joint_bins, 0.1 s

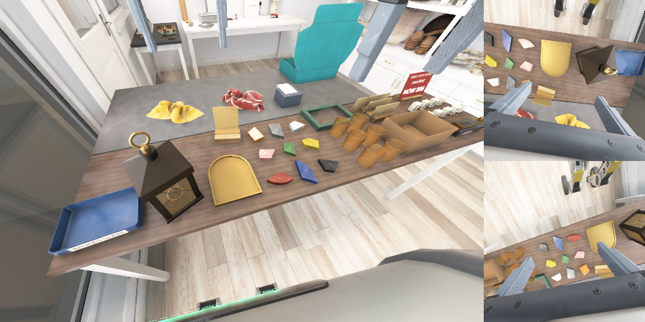R joints -6 127 39 115 -43 98 -137, 302 -268 1255, 0 0 -100, 0 100 0, 110. L joints 131 4 -111 61 134 -97 52, 466 9 1257, 0 0 -100, 0 100 0, 110. Torso joints 472. Base. Head -11 50. Camera 115 -16 1340, 62 -13 -77, -20 -98 0

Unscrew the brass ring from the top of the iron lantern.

128 128 128 128 128 128 128 255 128 128 128 128 128 128 128 255 128 138 128 138 128 128
